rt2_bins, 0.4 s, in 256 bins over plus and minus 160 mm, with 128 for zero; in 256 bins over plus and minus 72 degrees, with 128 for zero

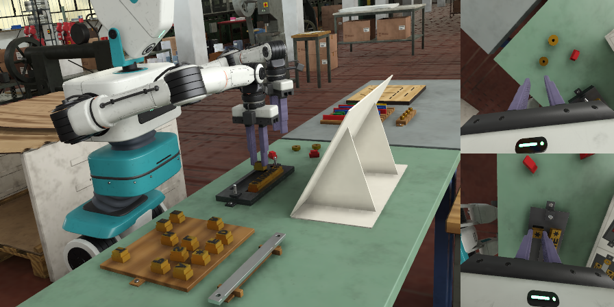R 392 115 38, 0 0 -100, 99 -14 0, 24. L 381 354 73, 0 1 -100, 76 -66 -1, 38. Camera 908 -1158 496, -41 86 -30, 91 40 -10

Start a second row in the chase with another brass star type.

0 128 130 125 128 128 128 225 128 128 128 128 128 128 179
